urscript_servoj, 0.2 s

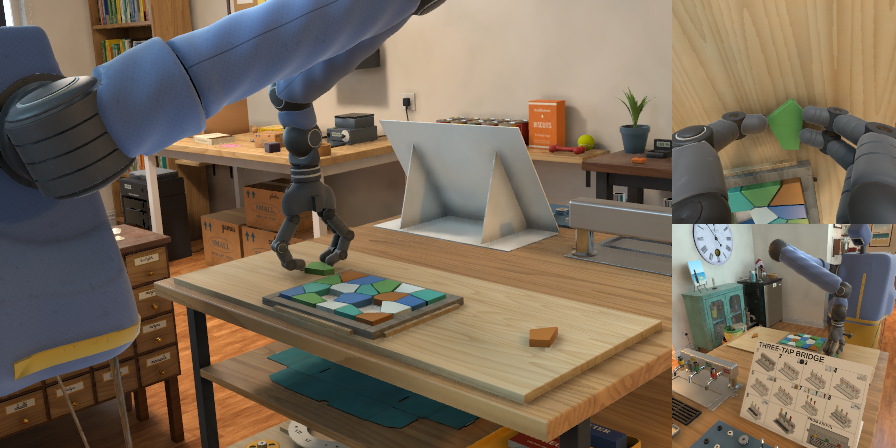R joints 111 11 -116 113 -63 10 -161, 633 79 866, 2 -1 -100, 99 -16 2, 39, tips 0 -31 159, 15 30 160, -15 30 160. Torso joints 618. Camera -273 -1322 1341, 55 80 -23, 81 -58 -6
servoj([1.9428, 0.1837, -2.0189, 1.9676, -1.1000, 0.1762, -2.8073])
rq_move(190)
set_thumb([0.000, -0.031, 0.159])
set_index([0.015, 0.030, 0.160])
set_middle([-0.015, 0.030, 0.160])
set_torso([0.618])

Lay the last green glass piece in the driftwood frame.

servoj([1.9438, 0.1843, -2.0184, 1.9668, -1.1003, 0.1781, -2.8080])
rq_move(215)
set_thumb([0.000, -0.028, 0.158])
set_index([0.015, 0.026, 0.159])
set_middle([-0.015, 0.026, 0.159])
